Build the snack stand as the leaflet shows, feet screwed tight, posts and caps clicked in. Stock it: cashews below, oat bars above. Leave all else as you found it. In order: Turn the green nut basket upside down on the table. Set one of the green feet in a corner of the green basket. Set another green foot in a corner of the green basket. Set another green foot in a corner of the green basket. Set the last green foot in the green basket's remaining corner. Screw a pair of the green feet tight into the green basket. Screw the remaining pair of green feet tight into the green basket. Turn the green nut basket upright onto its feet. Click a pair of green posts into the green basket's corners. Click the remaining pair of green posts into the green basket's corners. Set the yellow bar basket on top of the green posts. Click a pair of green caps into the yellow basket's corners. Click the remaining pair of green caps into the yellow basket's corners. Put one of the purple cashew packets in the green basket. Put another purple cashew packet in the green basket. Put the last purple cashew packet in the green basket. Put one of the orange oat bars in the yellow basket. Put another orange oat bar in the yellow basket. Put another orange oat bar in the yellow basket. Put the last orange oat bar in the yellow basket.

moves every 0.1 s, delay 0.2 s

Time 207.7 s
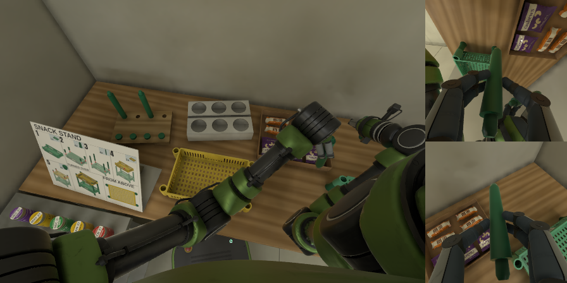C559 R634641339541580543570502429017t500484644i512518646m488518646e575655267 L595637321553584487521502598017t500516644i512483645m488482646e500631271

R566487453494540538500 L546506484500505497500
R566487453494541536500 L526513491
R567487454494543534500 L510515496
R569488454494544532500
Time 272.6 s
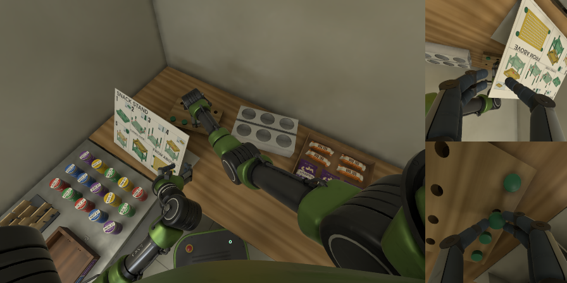C559 R476704398501600497519497402021t500480645i512518646m488518647e522635307 L469663315511565575401500514030t500524645i512478647m488477647e421655215

hold
R509493497497508506500 Lt500507501i500492500m500493500
R520488494494517512500
R533481491491528520500 Lt500506500m500494500
R541477489488535525500
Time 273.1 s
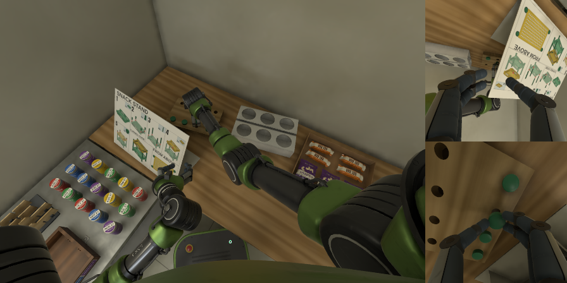C559 R478703397496600495512495401021t500480645i512518646m488518647e524637306 L469663315511565575401500514039t500529646i512473647m488473647e422655215

R546475487487541529500t500511496i500491497m500489496
R546474486486543530500t500513495i500489496m500488496
R545475486487544530500t500514494i500488495m500486495
R544476487487544530500t500515494
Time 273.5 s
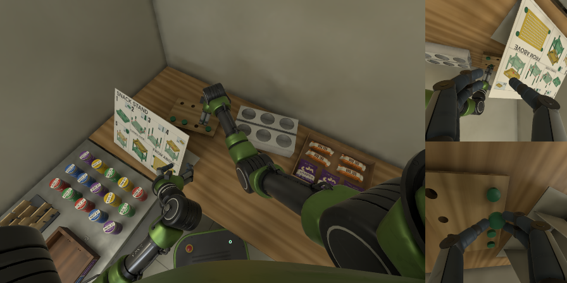C559 R491695393463592490474480406021t500480645i512518646m488518647e535645300 L469663315511565575401500514044t500531645i512470647m488470647e421655215

R542478487487544529500
R541479488487545529500i500488496
R539481488488545529500
R538482488488545530500t500512496i500490497m500488496
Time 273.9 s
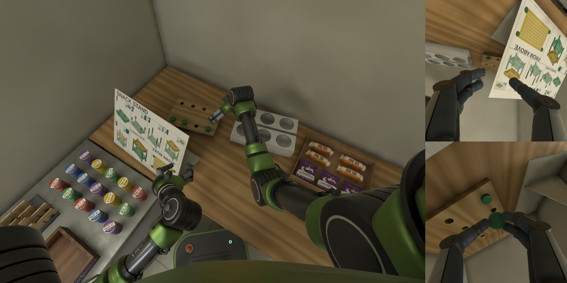C559 R504688390434575504444454431021t500480644i512518646m488518647e546651291 L469663315511565575401500514044t500531645i512470647m488470647e421655215

R536484488488545530500t500513495i500489496m500487495
R534485489487545530500
R532486489487545529500t500514495i500488496m500486495
R530487490487545529500
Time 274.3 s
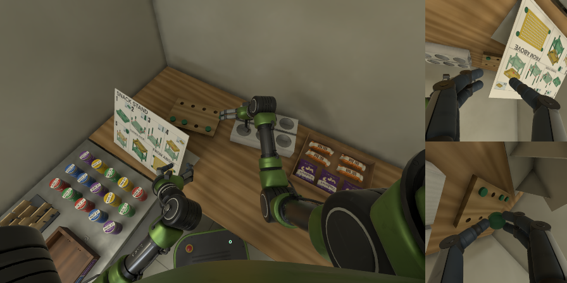C559 R515682387422553533438427471021t500480644i512518646m488518647e551656279 L469663315511565575401500514044t500531645i512470647m488470647e421655215

R529489490487545529500
R528490490487545529500
R527491490486545530500
R526492491486544530500
